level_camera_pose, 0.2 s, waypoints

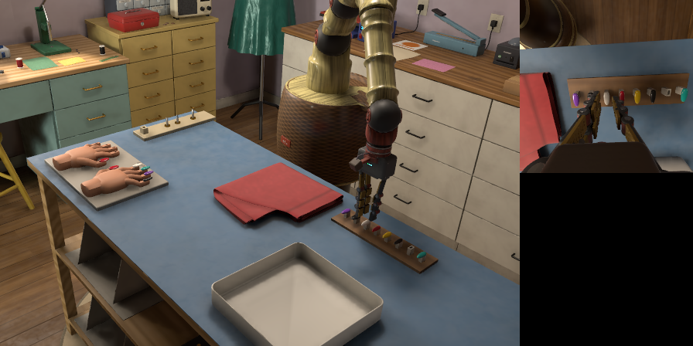R 320 793 1218, -1 100 -1, 65 0 -76, 24. Camera 1661, 2 49 87, 100 -3 0
R580698554499600499565500424024

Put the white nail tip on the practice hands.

R580700554500600497565498424024
